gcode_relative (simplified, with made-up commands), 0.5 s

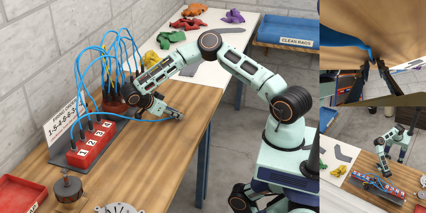R 477 -96 23, -43 -63 -64, 83 -56 0, 27. Base. Camera 52 1094 924, 32 -76 -56, -93 -38 -2

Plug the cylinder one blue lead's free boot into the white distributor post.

G91 G1 X0.3 Y-0.3 Z-0.6 A0.1 B-0.1 C0.0 S0.0
